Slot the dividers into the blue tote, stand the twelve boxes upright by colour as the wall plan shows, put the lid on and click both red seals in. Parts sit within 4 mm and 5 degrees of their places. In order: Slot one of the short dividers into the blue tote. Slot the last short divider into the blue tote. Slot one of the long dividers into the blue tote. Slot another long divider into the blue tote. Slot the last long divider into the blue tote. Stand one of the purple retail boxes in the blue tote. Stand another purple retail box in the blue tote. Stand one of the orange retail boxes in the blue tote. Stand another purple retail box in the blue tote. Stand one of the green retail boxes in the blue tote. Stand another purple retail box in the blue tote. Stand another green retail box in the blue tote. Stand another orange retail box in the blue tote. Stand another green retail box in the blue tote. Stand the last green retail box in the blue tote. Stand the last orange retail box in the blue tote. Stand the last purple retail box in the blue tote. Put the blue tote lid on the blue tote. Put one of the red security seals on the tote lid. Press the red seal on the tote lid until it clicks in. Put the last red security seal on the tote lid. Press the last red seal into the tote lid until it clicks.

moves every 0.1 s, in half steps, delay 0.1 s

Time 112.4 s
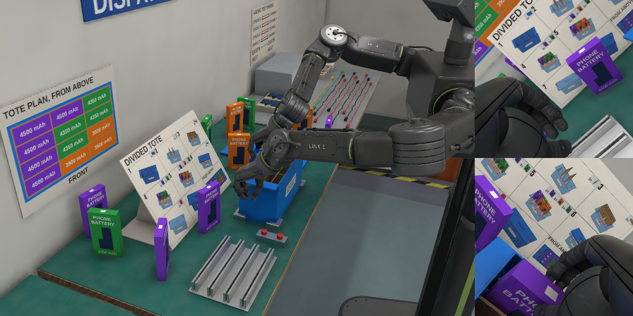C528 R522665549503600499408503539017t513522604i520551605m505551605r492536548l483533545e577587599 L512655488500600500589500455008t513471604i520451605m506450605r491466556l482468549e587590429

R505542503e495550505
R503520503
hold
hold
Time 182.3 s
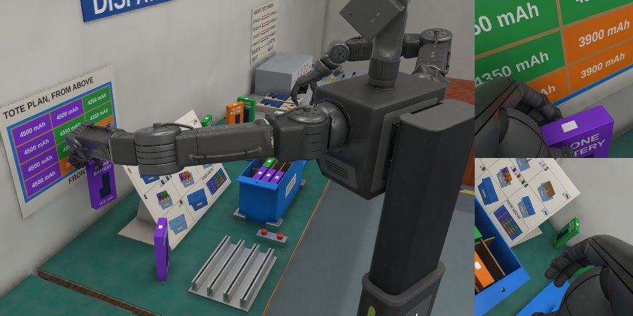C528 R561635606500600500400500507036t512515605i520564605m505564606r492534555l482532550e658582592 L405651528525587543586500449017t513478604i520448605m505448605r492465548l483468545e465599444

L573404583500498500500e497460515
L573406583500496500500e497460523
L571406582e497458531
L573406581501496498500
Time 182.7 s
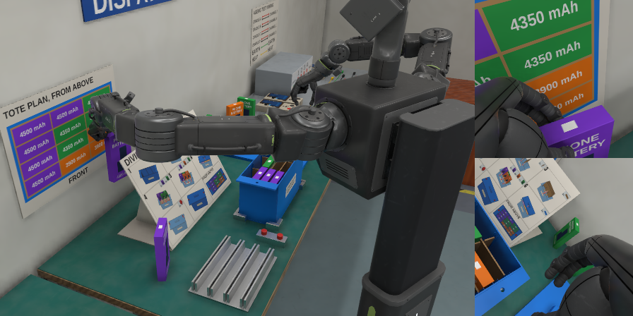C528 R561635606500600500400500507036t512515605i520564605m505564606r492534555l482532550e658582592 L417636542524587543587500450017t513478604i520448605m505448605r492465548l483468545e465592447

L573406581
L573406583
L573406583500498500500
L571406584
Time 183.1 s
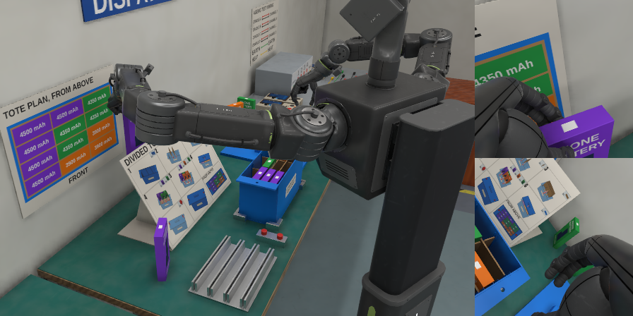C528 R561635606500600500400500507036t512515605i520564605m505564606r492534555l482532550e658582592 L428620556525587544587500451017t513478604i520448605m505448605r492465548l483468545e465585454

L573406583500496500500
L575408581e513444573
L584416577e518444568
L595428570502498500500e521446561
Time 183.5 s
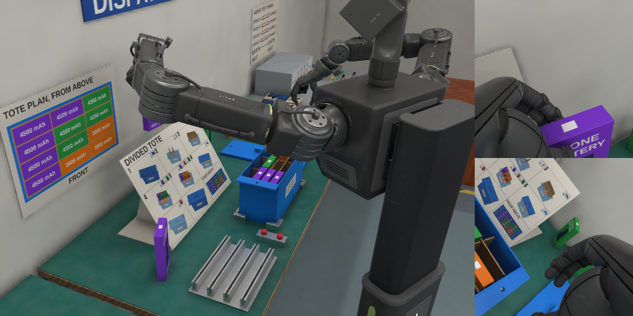C528 R561635606500600500400500507036t512515605i520564605m505564606r492534555l482532550e658582592 L440606570524587544588499453017t513478604i520448605m505448605r492465548l483468545e467576465

L613454553502496500500
L625484534
L632516512500496500500
L632536495
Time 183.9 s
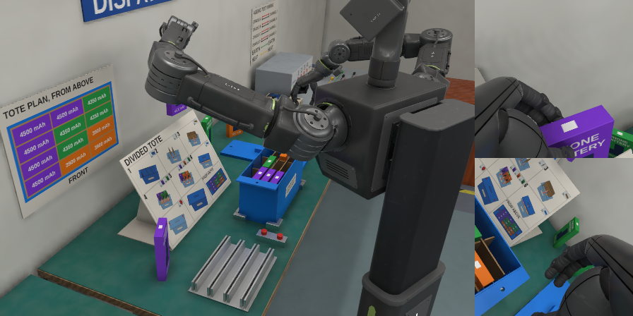C528 R562635606500600500400500507036t512515605i520564605m505564606r492534555l482532550e658582592 L459601577523587545589500455017t513478604i520448605m505448605r492465548l483468545e469570470

L630550486500498500500e506488507
L629554482500498500500
L629556482
L631558481500498498500
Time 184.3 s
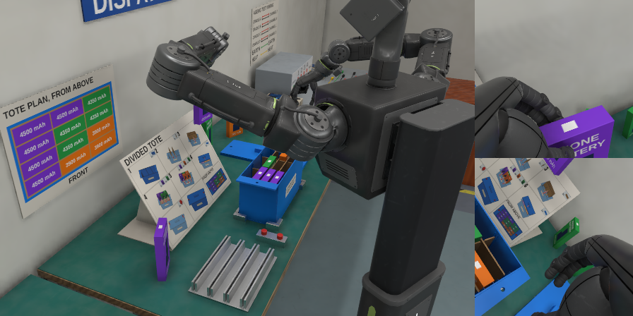C528 R561635606500600500400500507036t512515605i520564605m505564606r492534555l482532550e658582592 L480610575521587545590501457017t513478604i520448605m505448605r492465548l483468545e470568472

L631558481500498498500
L631558481500498498500e516492560
L629558480500498498500e523490571
L629558480500498498500e534486582
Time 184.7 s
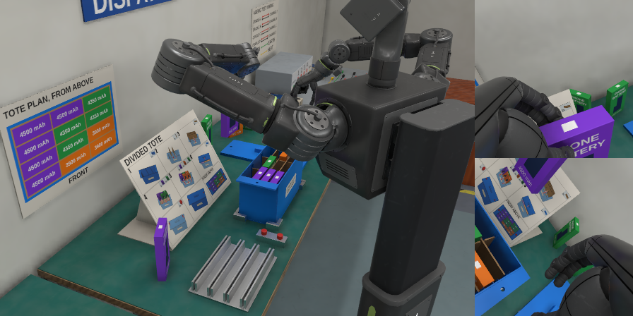C528 R562635606500600500400500507036t512515605i520564605m505564606r492534555l482532550e658582592 L501619573521586546591500458017t513478604i520448605m505448605r492465548l483468545e473567481

L627556480500498500500e546474590
L619554482500498500500e561464592
L591554485e563466582
L561552488500498498500e546484563
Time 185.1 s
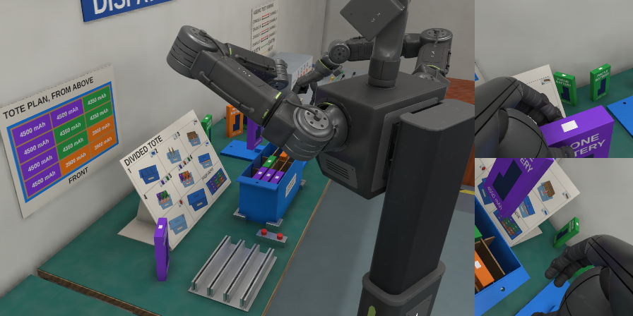C528 R562635606500600500400500507036t512515605i520564605m505564606r492534555l482532550e658582592 L521629570520586546591501459017t513478604i520448605m505448605r492465548l483468545e481562495

L531536493
hold
L501506496
hold
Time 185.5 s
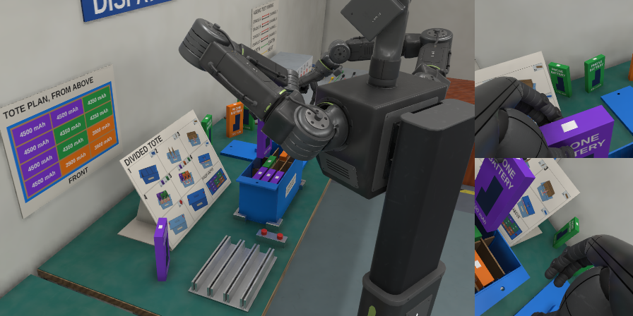C528 R562635606500600500400500507036t512515605i520564605m505564606r492534555l482532550e658582592 L525634570520586546592500460017t513478604i520448605m505448605r492465548l483468545e484562500

hold
hold
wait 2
L497500495
hold
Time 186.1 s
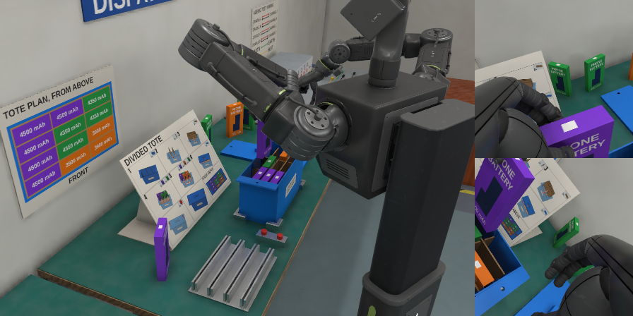C528 R562635606500600500400500507036t512515605i520564605m505564606r492534555l482532550e658582592 L524634570520586546592500460017t513478604i520448605m505448605r492465548l483468545e484562500

hold
hold
hold
L496508493502498501500
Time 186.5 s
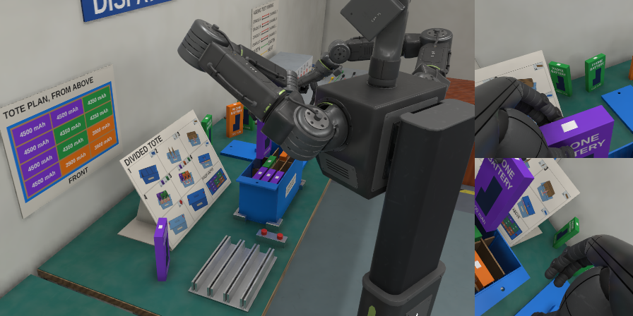C528 R562635606500600500400500507036t512515605i520564605m505564606r492534555l482532550e658582592 L524634569520586546592500460017t513478604i520448605m505448605r492465548l483468545e484562500

L493516489505496503500
L493526489
L496528493
L499530496
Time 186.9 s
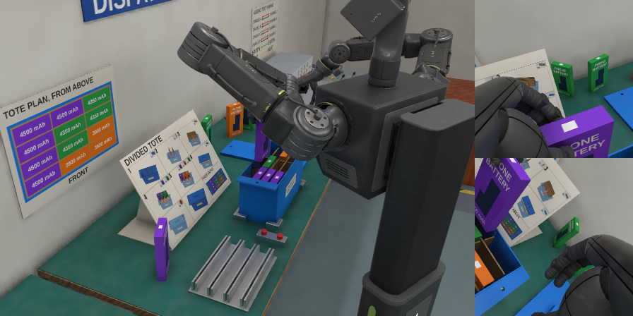C528 R562635606500600500400500507036t512515605i520564605m505564606r492534555l482532550e658582592 L523637569519586548592502461017t513478604i520448605m505448605r492465548l483468545e483565501

L499530496
L499530496
L499530496e504516516
Le505510511
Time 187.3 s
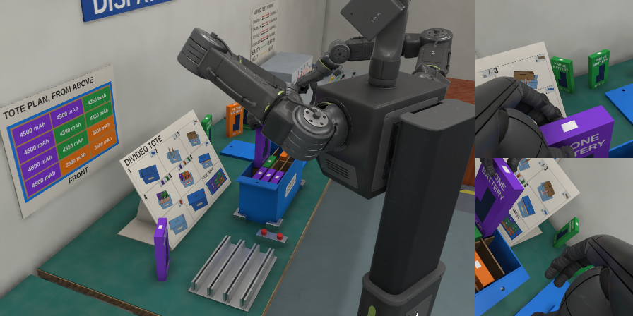C528 R562635606500600500400500507036t512515605i520564605m505564606r492534555l482532550e658582592 L523643568518586548592502461017t513478604i520448605m505448605r492465548l483468545e483568503

hold
L501502498
hold
hold
hold
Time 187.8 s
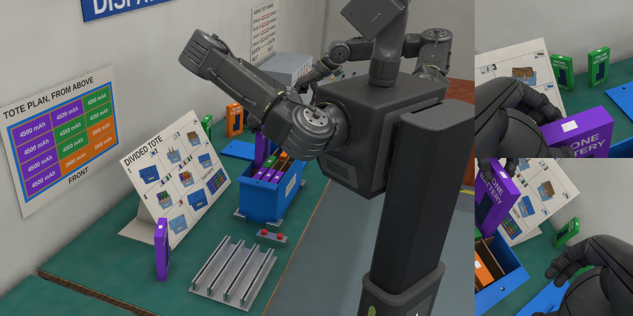C528 R562635606500600500400500507036t512515605i520564605m505564606r492534555l482532550e658582592 L523644569518586548592502462017t513478604i520448605m505448605r492465548l483468545e483569504

L499516496
L499538496
L499564496
L499580496e504556534
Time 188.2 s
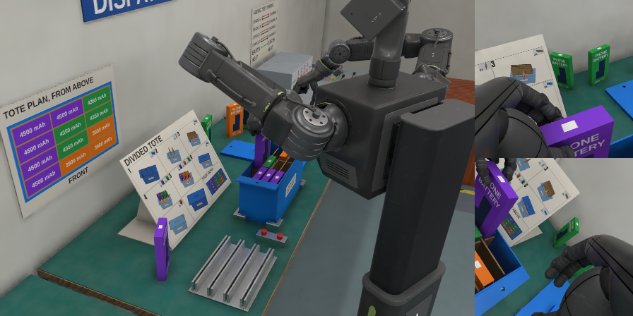C528 R562635606500600500400500507036t512515605i520564605m505564606r492534555l482532550e658582592 L523649569518586548592502462017t513478604i520448605m505448605r492465548l483468545e483573506

L499586494
L499584494
L501570494
L501554496
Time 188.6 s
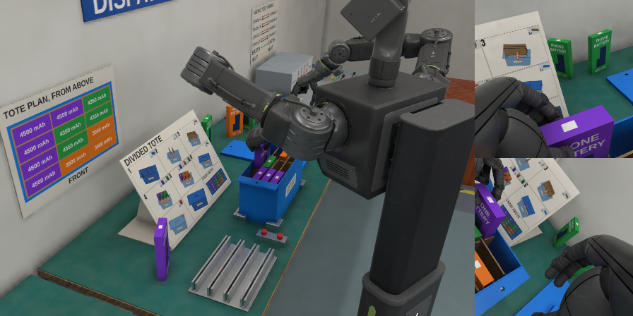C528 R562635606500600500400500507036t512515605i520564605m505564606r492534555l482532550e658582592 L523663568519586548592502461017t513478604i520448605m505448605r492465548l483468545e483583511

L499534496
hold
L499504496
hold
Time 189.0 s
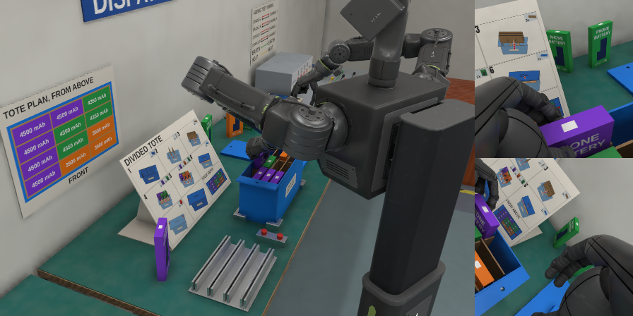C528 R562635606500600500400500507036t512515605i520564605m505564606r492534555l482532550e658582592 L523667568518586548592502462017t513478604i520448605m505448605r492465548l483468545e483587512

hold
Lt501493498i499503499m500503499l500501500e495510495
L500500498t500499500i500501500m500501500l500500501
Lt500501500i500499500m500499500l500499500e490520492
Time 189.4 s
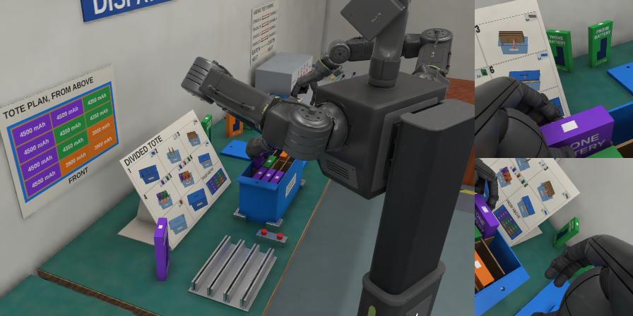C528 R562635606500600500400500507036t512515605i520564605m505564606r492534555l482532550e658582592 L523668568518586548592502462018t513478604i520447606m505447606r492465548l483468545e483587512

L500498498t500501500i500498500m500498500l500499500e490518492
L499494496t500502500i500497500m500497500e489514490
L499490496t500502500i500497500m500497500
L499482496t500507500i500491500m500490500r500501502l500500501
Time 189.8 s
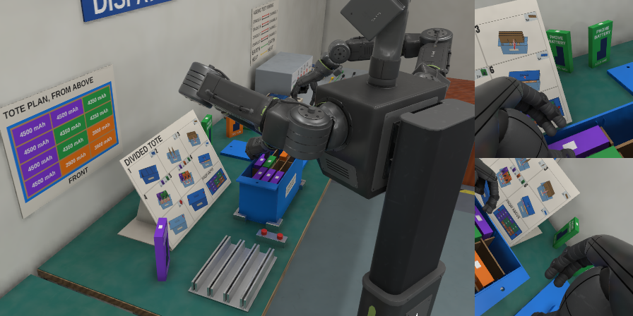C528 R562635606500600500400500507036t512515605i520564605m505564606r492534555l482532550e658582592 L523667568518586548592502462023t513481604i520444606m505444606r492465548l482467545e481590511

L500474498t500505500m500492500r500502503l500501502
L501462498t500503500r500501505l500500501
L501456498l500500501
L501464498l501500501
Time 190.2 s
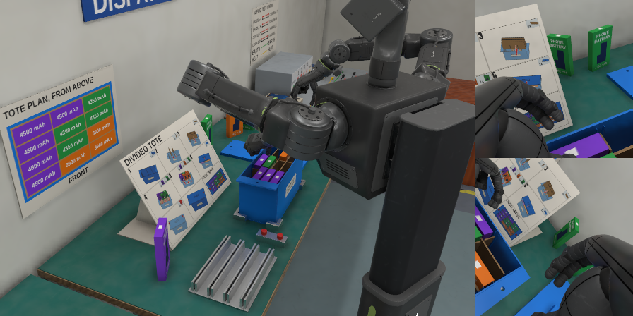C528 R562635606500600500400500507036t512515605i520564605m505564606r492534555l482532550e658582592 L523662568518586548592502462036t513485604i520437606m505437606r492467553l482468547e481587509

Lr500500502
L500492498l500500501
Lr500500502l500500501
Ll500500501
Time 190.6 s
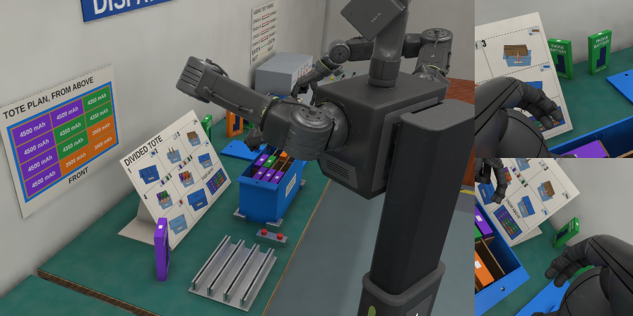C528 R562635606500600500400500507036t512515605i520564605m505564606r492534555l482532550e658582592 L523659568518586548592502462036t513485604i520437606m505437606r492467555l482468548e480585508

Ll500500501
B502497497
B508489490
Ll500499501 B517478480
B525467470
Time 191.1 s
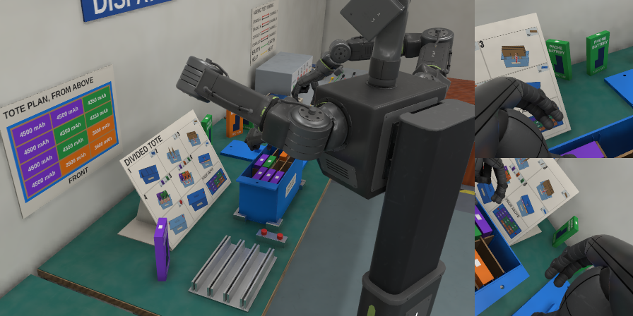C528 R564634608500600501400500509036t512515605i520564605m505564606r492534555l482532550e662582596 L525659571520585548592502460036t513485604i520437606m505437606r492466555l482468549e483585516

B531457461
L506500507499500502500 B535451456
B536449454
L503496493 B535450455
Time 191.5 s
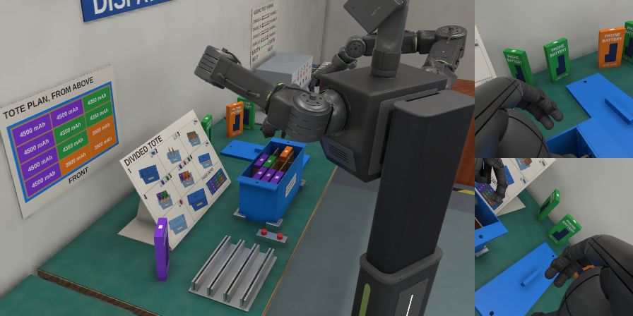C528 R587635634500600500402500520036t512515605i520564605m505564606r492534555l482532550e684582609 L544660602524586545586502450036t513485604i520437606m505437606r492466555l482467550e496585552

B532455459
B527463466
B519473475
B511484486
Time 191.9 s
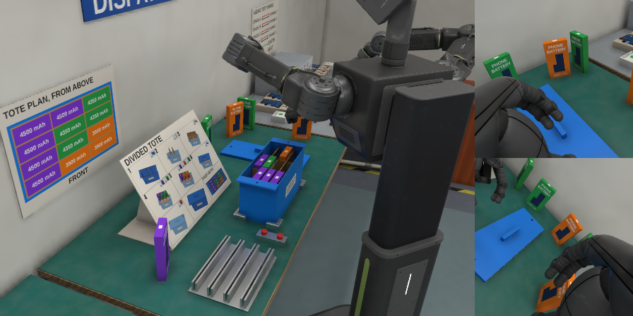C528 R612635654499600500405499531036t512515605i520564605m505564606r492534555l482532550e703582617 L565659626529586542580502440036t513485604i520437606m505437606r492466555l482467550e510585580

hold
hold
hold
hold
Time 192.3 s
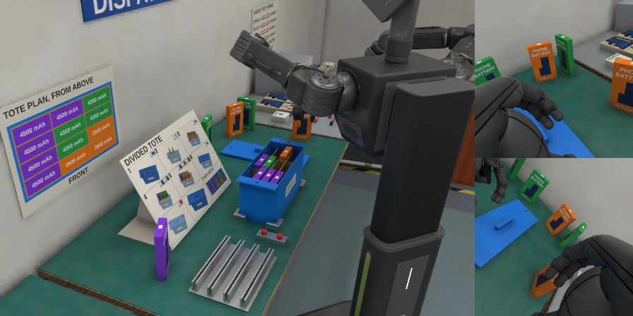C528 R615635655500600500405500532036t512515605i520564605m505564606r492534555l482532550e704582618 L567659628530586542579502439036t513485604i520437606m505437606r492466555l482467550e511585582

hold
hold
hold
hold
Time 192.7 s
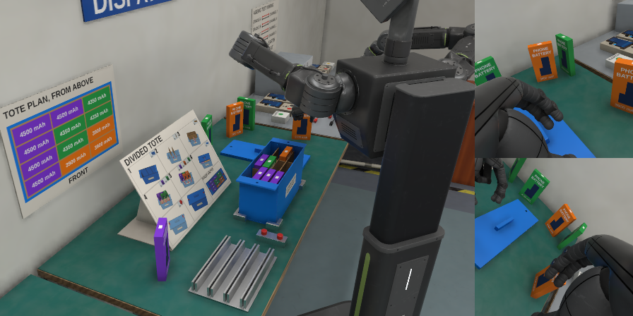C528 R615635656499600500405500532036t512515605i520564605m505564606r492534555l482532550e704582618 L568659629529586542579502439036t513485604i520437606m505437606r492466555l482467550e511585582

hold
hold
hold
hold
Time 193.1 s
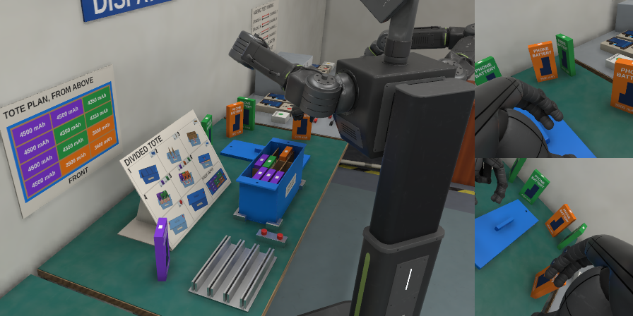C528 R615635656500600500405500532036t512515605i520564605m505564606r492534555l482532550e704582618 L568659629530586542579502439036t513485604i520437606m505437606r492466555l482467550e511585582

L477498499499504502500t500505500i500495499m501495499
L452498499496508507500
L416498499495512512500i500495500m500495500
L391498499491516514500e414506414
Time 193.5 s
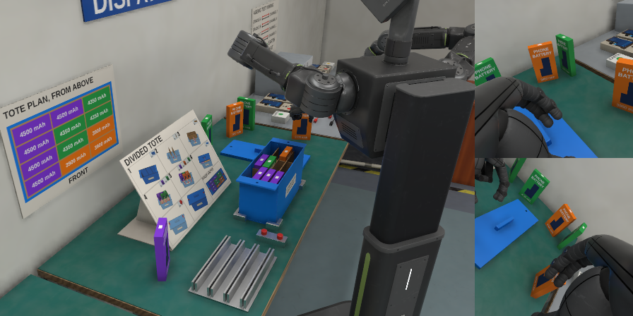C528 R615635656499600500405499532036t512515605i520564605m505564606r492534555l482532550e704582618 L564659629529587540578503437044t512489604i520432605m506432605r492466555l482467550e507583578

L371496502490520517500e400528390
L361498502488522517500e401534376
L355498504488522517500e415530374
L355498504488522517500e435528384
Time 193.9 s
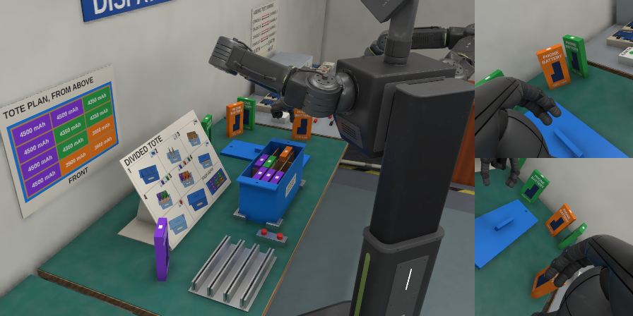C528 R615635656500600500405499532036t512515605i520564605m505564606r492534555l482532550e704582618 L543659630525592531570505429047t512490604i520431605m505431605r492466555l482467550e491587559

L357498503488524517500e450522395
L359498503488524517500e464522408
L357498503486524518500e473512422
L357498503485524516500e481512437
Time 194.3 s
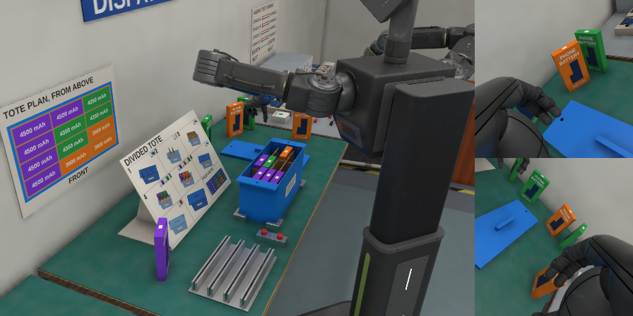C528 R615635656500600500405500532036t512515605i520564605m505564606r492534555l482532550e704582618 L519659630519596521559506420047t512490604i520431605m505431605r492466555l482467550e484591543

L357496503485524516500e489502455
L357496503487524513500e493506469
L357498503487526513500e496508482
L357500505485526514500
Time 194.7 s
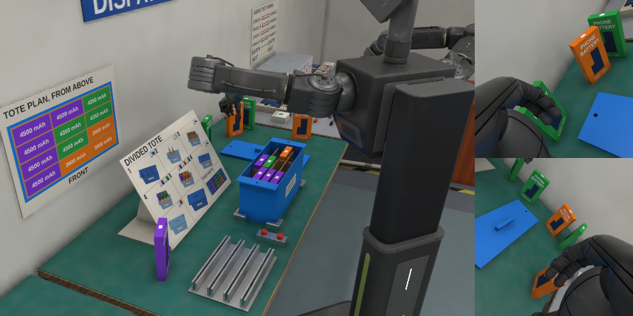C528 R615635656500600500405500532036t512515605i520564605m505564606r492534555l482532550e704582618 L496660631514599510547502412047t512490604i520431605m505431605r492466555l482467550e482592536

L359506503485526514500
L359510505484524512500
L363512504484524512500
L368512505484524512500
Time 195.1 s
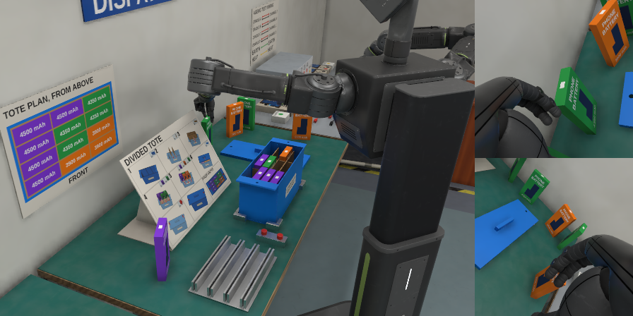C528 R615635656500600500405500532036t512515605i520564605m505564606r492534555l482532550e704582618 L472661632509600500534497406047t512490604i520431605m505431605r492466555l482467550e483594539

L387512502486522510500
L410510501489518507500
L447508500493512506500
hold
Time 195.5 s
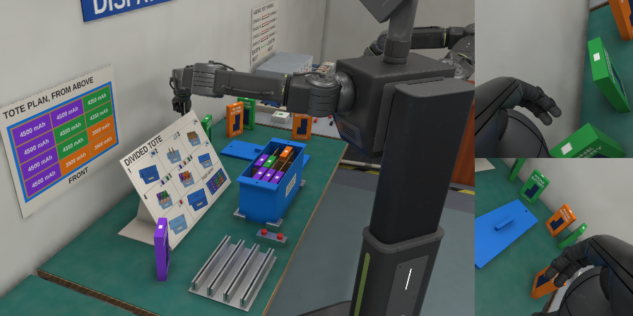C528 R614635656500600500405500532036t512515605i520564605m505564606r492534555l482532550e704582618 L453663632504600491523491403047t512490604i520431605m505431605r492466555l482467550e485599547

L496500499
hold
hold
hold
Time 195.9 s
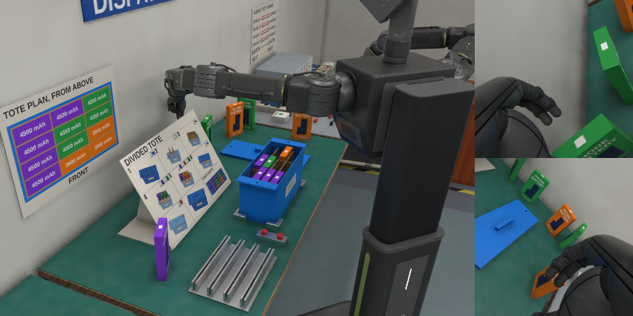C528 R615635656500600500405500532036t512515605i520564605m505564606r492534555l482532550e704582618 L451663632502599490522490403047t512490604i520431605m505431605r492466555l482467550e485599548

hold
hold
L504498499
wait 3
L501526498t500496500i500503500m500503500
L501554498t500494500i500505500m500505500
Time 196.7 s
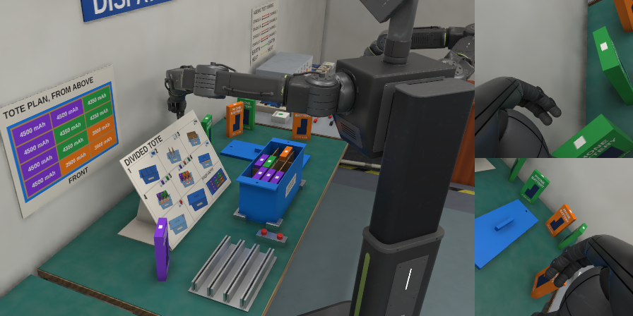C528 R615635656500600500405500532036t512515605i520564605m505564606r492534555l482532550e704582618 L452663632502599490522490403047t512490604i520431605m505431605r492466555l482467550e485600549

L501572498t500494500i500505500m500505500
L501566498t500495500i500505500m500505500
L503544497t500496500i500505500m500505500
Lt500497500i500505500m500505500
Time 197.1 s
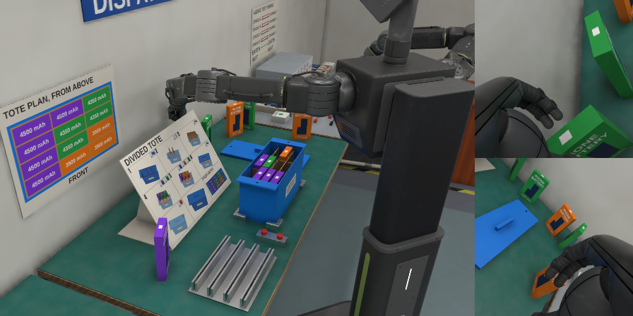C528 R614635656500600500405500532036t512515605i520564605m505564606r492534555l482532550e704582618 L451674632502599490522490403034t513483604i520437605m505437605r492466555l482467550e486605551

L501504498500498500500t500496500i500505500m500505500
Lt500496500i500505500m500505500
Lt500496500i500506500m500505500
Lt500496500i500506500m500505500
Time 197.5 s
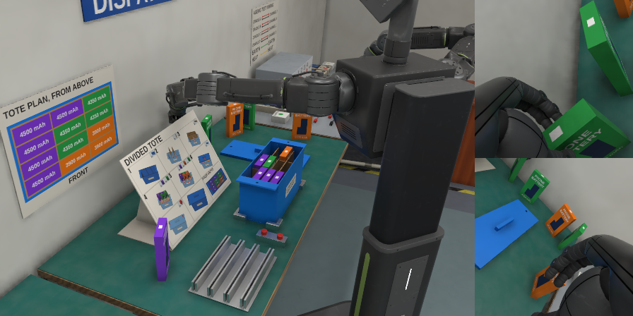C528 R615635656500600500405500532036t512515605i520564605m505564606r492534555l482532550e704582618 L451676632502599490522490403023t513479604i520443605m505443606r492466555l482467550e487606551

Lt500496500i500506500m500506500
L503498497t500499500i500501500m500501500
Lt501491498i499504499m500503498r500500499l500500499
Lt501483495i499507497m500506496r500500498l500500498
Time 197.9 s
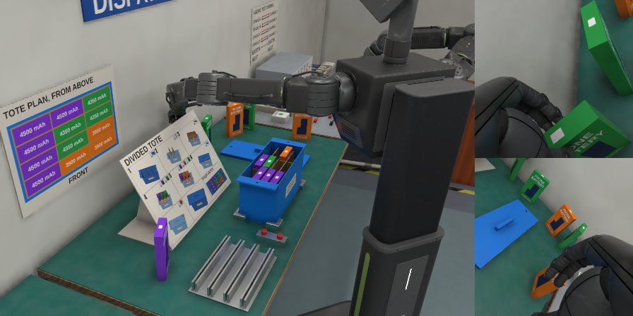C528 R615635656500600500405500532036t512515605i520564605m505564606r492534555l482532550e704582618 L451676632502599490522490403020t513479605i520447606m505446606r492466555l482467550e487606551

Lt502479493i499510496m500509496r500500497l501500498
Ll501500498
Li498511497m500509497r500500498l501499498
Lr500500498l500500498
Ll501501498
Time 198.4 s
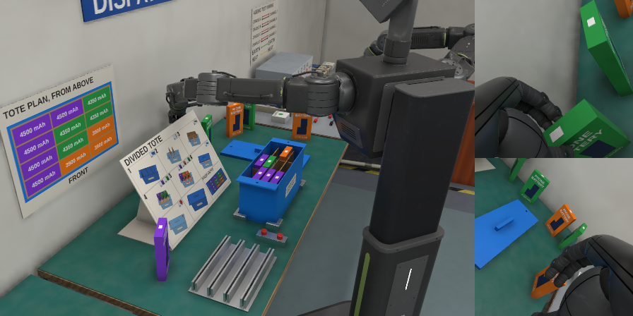C528 R615635656500600500405500532036t512515605i520564605m505564606r492534555l482532550e704582618 L452676632502599490522490403017t513477604i520447606m506447605r492466551l482467546e487606551

hold
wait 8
L501484498e501490504
L501466498e499476502
L501442498
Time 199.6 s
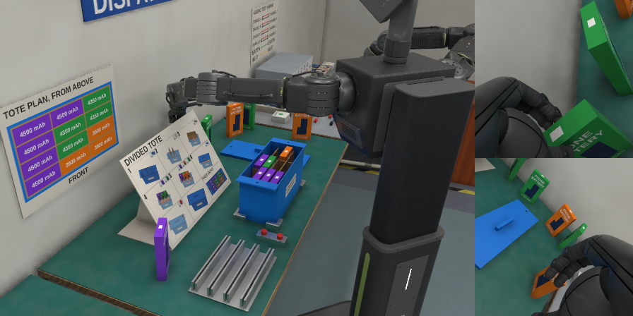C528 R614635656500600500405500532036t512515605i520564605m505564606r492534555l482532550e704582618 L451674632503599490522490403017t513476604i520447606m506447605r492467551l483468545e486604551

L503424497500502500500
L513414493500508500500
L524414488502516500500
L540424480502528500500
